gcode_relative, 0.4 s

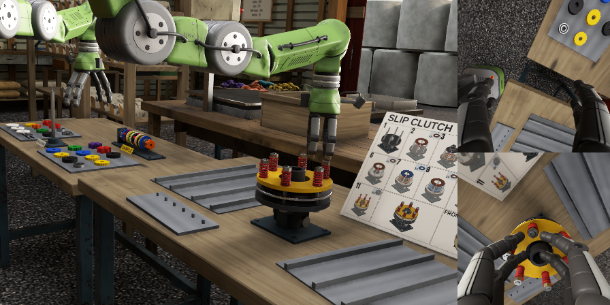R 594 -373 1005, 0 0 -100, -88 -47 0, 23, tips 19 -22 146, 18 18 146, -18 18 146, -18 -18 146. L 622 416 1036, 1 0 -100, 100 9 1, 126, tips 19 74 147, 18 -74 147, -18 -74 146, -18 74 147. Base. Camera -482 -799 1250, 83 52 -22, 54 -84 6

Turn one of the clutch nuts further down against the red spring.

T1 G91 G1 X1.0 Y0.6 Z-14.1 A-0.2 B-0.4 C0.0 S23.7
T1 M100 (thumb) 0.0 0.1 0.1
T1 M100 (index) 0.0 -0.2 -0.3
T1 M100 (middle) 0.0 -0.2 -0.3
T1 M100 (ring) 0.0 0.2 -0.3
